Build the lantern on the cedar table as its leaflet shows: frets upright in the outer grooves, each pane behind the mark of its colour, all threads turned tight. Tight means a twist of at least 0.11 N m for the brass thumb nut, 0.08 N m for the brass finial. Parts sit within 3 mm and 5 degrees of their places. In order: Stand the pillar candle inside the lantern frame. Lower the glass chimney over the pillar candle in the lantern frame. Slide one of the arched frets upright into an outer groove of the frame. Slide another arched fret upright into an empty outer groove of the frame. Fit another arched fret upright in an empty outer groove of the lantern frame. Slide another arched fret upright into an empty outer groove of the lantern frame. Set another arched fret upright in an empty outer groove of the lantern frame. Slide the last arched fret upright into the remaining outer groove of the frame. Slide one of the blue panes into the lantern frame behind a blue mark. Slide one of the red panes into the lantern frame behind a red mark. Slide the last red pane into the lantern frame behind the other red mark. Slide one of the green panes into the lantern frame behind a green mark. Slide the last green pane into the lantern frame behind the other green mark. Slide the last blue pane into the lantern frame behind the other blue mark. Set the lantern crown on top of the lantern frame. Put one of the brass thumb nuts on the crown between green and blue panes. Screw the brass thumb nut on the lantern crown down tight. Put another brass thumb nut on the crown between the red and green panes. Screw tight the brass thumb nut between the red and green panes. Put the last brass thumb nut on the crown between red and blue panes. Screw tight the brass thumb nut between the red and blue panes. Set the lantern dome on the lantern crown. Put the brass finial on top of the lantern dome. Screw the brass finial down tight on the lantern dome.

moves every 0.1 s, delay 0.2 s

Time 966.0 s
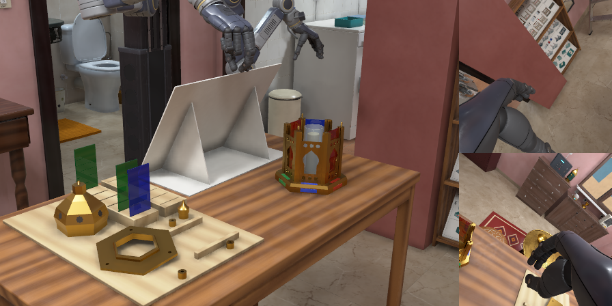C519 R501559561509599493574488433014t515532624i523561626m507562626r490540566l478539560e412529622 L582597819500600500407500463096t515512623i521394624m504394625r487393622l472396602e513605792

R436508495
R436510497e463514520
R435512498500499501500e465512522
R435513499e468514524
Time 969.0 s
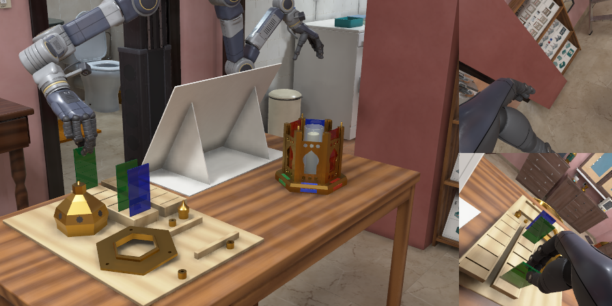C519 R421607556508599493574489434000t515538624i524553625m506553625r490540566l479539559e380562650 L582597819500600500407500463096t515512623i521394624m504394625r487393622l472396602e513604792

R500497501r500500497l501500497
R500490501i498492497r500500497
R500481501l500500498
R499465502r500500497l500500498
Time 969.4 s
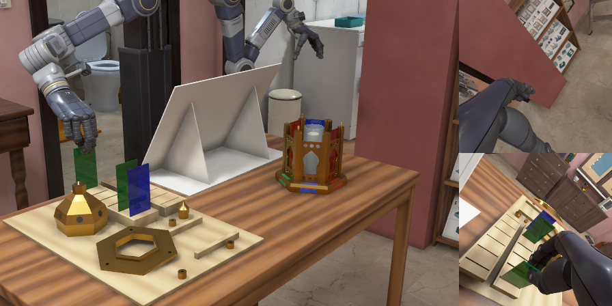C519 R421605556508599493574489434000t515540623i523553625m506553625r490540562l479539556e380561650 L582597819500600500407500463096t515512623i521394624m504394625r487393622l472396602e513604792

R499450502e492475495
R499443501r500501497l500501498e492468494
R500443501
R500454502
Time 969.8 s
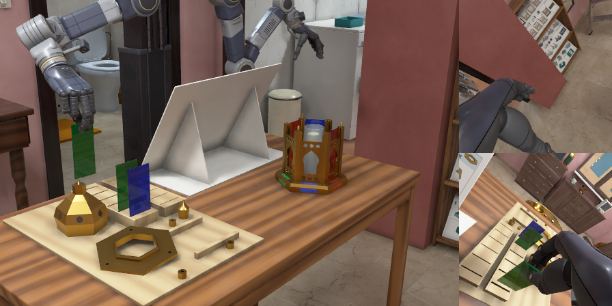C519 R421586556508599493574489434000t515539623i523553625m506553625r490540559l479540554e377552648 L582597819500600500407500463096t515512623i521394624m504394625r487393622l472396602e513605792

R500469502r500501498l500501498
R500484501
hold
Rt501514495r499502499l500501499
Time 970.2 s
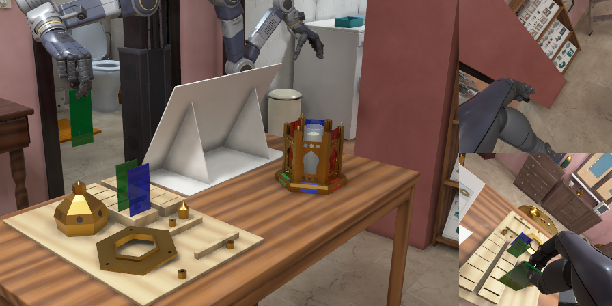C519 R421572556508599493574489434000t515539623i523553625m506553625r490541556l478541551e376545647 L582597819500600500407500463096t515512623i521394624m504394625r487393622l472396602e513605792

hold
hold
hold
B501497501
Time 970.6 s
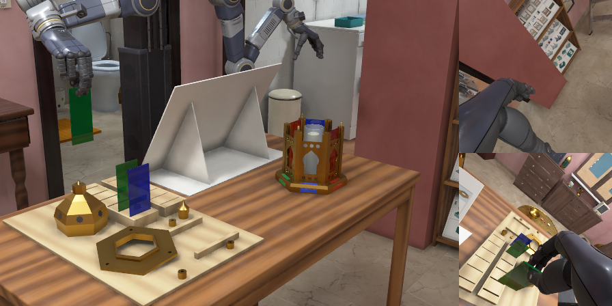C519 R421572556508599493574489434000t514539624i523552625m506553625r490543556l478542550e376545646 L582597819500600500407500463096t515512623i521394624m504394625r487393622l472396602e513605792

B502487504
R499499500 B505473509
B507461514
B509452517
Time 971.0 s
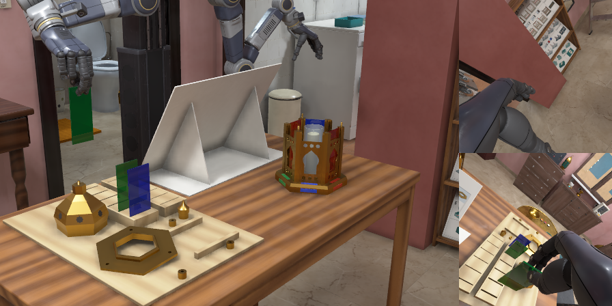C519 R422571553508599492575489435000t514539624i523552625m506553625r490543556l478542550e375545640 L579597817499600499408499461096t515512623i521394624m504394625r487393622l472396602e510605787

B510447518
B510446518
B509450518
B508457516
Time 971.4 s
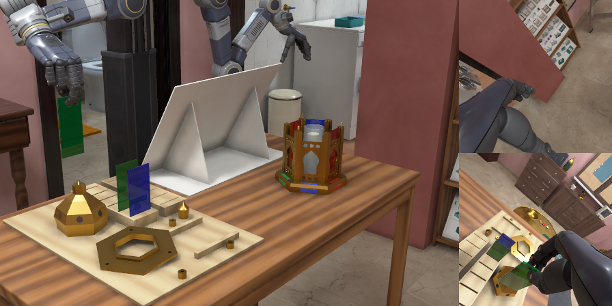C519 R421573529509599494579489439000t514539624i523552625m506553625r490543556l478542550e371545616 L564596801500600500410500457096t515512623i521394624m504394625r487393622l472396602e497605770

B506467512
B504479507
hold
hold
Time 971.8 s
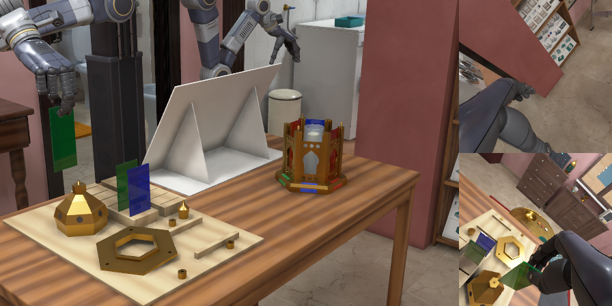C519 R422573514509599494581489442000t514539624i523552625m506553625r490543556l478542550e368545600 L555596792500600500412500453096t515512623i521394624m504394625r487393622l472396602e489605759

hold
hold
hold
hold
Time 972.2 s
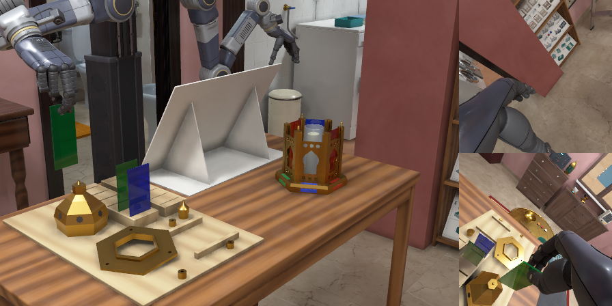C519 R423571516509599493581489442000t514539624i523552625m506553625r490543556l478542550e369545600 L555597793500600500412500453096t515512623i521394624m504394625r487393622l472396602e490605759

hold
hold
hold
R502485503
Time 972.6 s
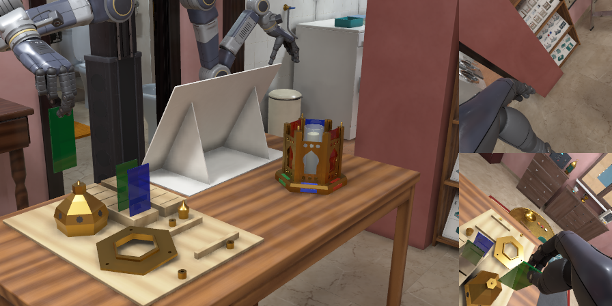C519 R422572515509599494581489442000t514539624i523552625m506553625r490543556l478542550e369545600 L555596792500600500412500453096t515512623i521394624m504394625r487393622l472396602e489605758

R508474504
R527474511500498500500
R545481518500497500500e506490493
R556489523500496500500e507492493
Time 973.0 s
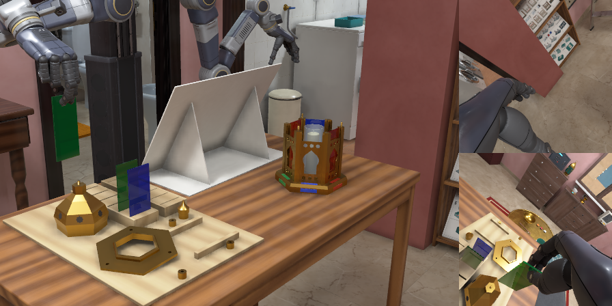C519 R428564517509599494581489443000t514539624i523552625m506553625r490543556l478542550e370541598 L555596792500600500412500453096t515512623i521394624m504394625r487393622l472396602e489605759

R559495524500496500500e512495489
R559498524500496500500e516497487
R559498523500496500500e518495486
R559498523500496499500e522494484
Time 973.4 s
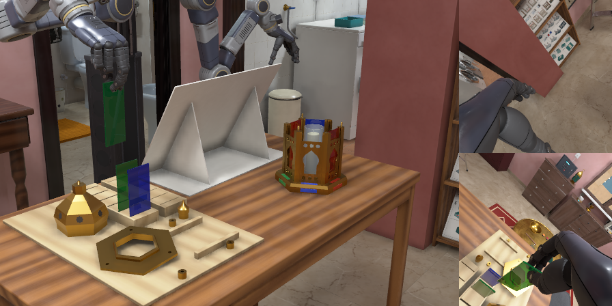C519 R453562526509599495585490448000t514539624i523552625m506553625r490543556l478542550e375538594 L555597793500600500412500453096t515512623i521394624m504394625r487393622l472396602e489604758

R559497524500496499500e526494483
R559497525500496500500e529492483
R558498525499495500500e533492483
R557498527499493499500e536493484
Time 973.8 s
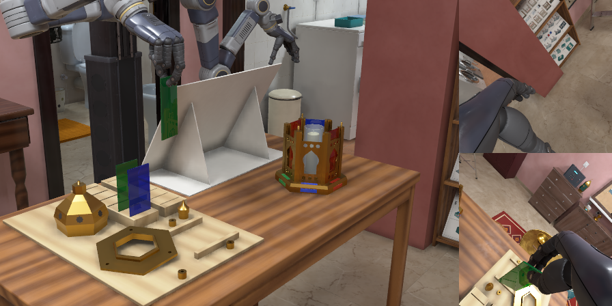C519 R479561536509599495588490453000t514539624i523552625m506553625r490543556l478542550e386535586 L555597793500600500412500453096t515512623i521394624m504394625r487393622l472396602e489605759

R557498529500492499500e537494486
R556498530500491500500e540495488
R554499531500490500500e542496490
R554499533500488499500e542497493
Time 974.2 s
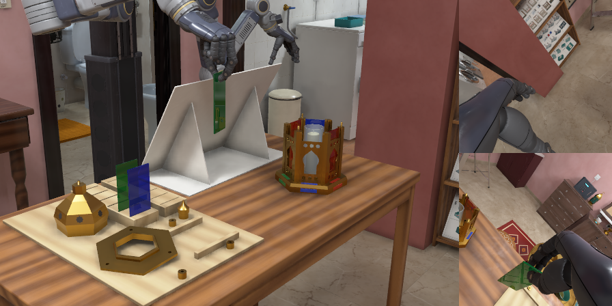C519 R504561548510599496593490464000t514539624i523552625m506553625r490543556l478542550e403532580 L555597793500600500412500453096t515512623i521394624m504394625r487393622l472396602e489605759

R553499534500487499500
R552499536499486500500
R551499537500484500500e548500502
R550499539500483499500e549500505
